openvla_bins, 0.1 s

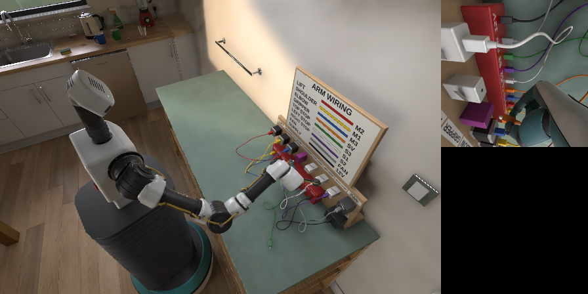R 327 77 1113, 23 -65 72, -4 74 68, 1, tips 16 36 124, 16 59 124, 7 45 62, -10 43 56, -22 42 51. Base. Camera 1039, -6 -69 -72

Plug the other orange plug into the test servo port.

130 127 129 128 128 128 0 128 128 128 128 128 128 128 128 128 128 128 128 128 128 128 128 128 128
